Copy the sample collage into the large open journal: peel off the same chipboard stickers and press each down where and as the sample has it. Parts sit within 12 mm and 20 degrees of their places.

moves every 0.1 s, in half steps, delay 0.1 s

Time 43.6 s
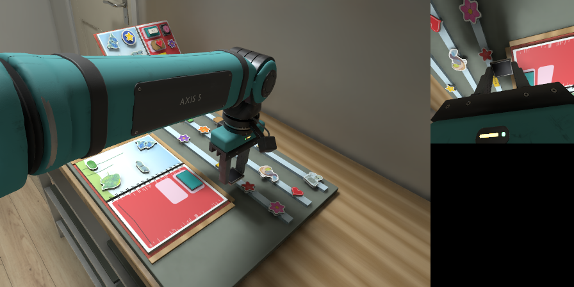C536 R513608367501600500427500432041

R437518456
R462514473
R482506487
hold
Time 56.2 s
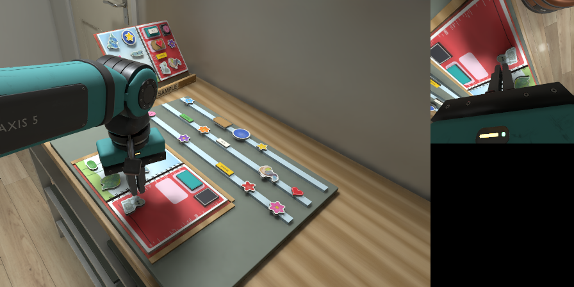C536 R471608359500600501411500454026

R570484578497510501538
R582492592500512500500
R590498600501512498500
R592498602501514498500
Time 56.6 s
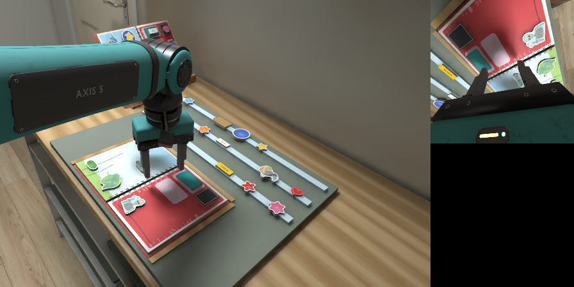C536 R486607376499600499408499461064

R592498601501514498500
R593498603500514500500
R593498602503512499500
R592498602503512499500
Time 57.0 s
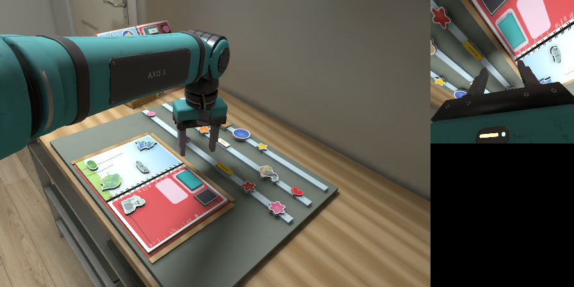C536 R501607393499600499405499468064

R592498600501512498500
R591500600501512498500
R587508597500512500500
R579514588502512500500
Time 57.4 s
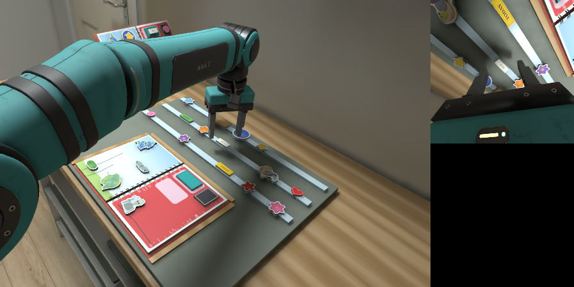C536 R518607412500600499403500476064

R562520568
R542520546500506498500
R522512521
R509504508
